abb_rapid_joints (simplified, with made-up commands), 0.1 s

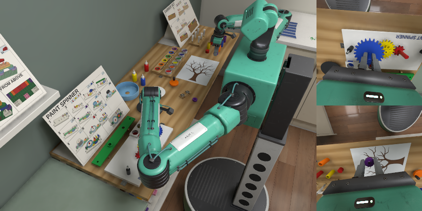R joints 89 102 -88 136 -90 90 -151, 325 -453 126, 0 0 -100, -9 100 0, 27. L joints 76 68 -80 133 85 -92 58, 412 288 97, 0 0 -100, 12 99 0, 13. Torso joints 682. Base. Camera 0 1052 1050, 33 -66 -68, -90 -44 0
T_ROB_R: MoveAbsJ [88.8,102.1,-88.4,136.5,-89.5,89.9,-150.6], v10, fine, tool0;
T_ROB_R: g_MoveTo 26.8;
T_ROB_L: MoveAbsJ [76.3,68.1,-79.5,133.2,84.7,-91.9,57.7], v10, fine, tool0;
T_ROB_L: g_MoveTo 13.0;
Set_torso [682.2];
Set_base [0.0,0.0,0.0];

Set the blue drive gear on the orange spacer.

T_ROB_R: g_MoveTo 0.0;
T_ROB_L: MoveAbsJ [76.0,68.0,-79.7,133.2,84.4,-91.8,57.7], v20, fine, tool0;
T_ROB_L: g_MoveTo 0.0;
Set_base [0.0,-0.1,0.0];
